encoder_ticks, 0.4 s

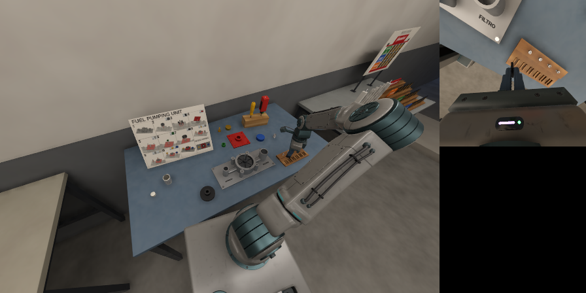R joints 80 46 40 101 -39 47 -69, 383 -411 103, 1 -1 -100, 73 -68 1, 5. Torso joints 599. Base. Camera -2 127 758, 63 -19 -75, -29 -96 0
2961,2572,2499,3199,1605,2581,1265,5,599,0,0,2048

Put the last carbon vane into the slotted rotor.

2954,2514,2587,3355,1547,2547,1184,0,600,0,0,2048
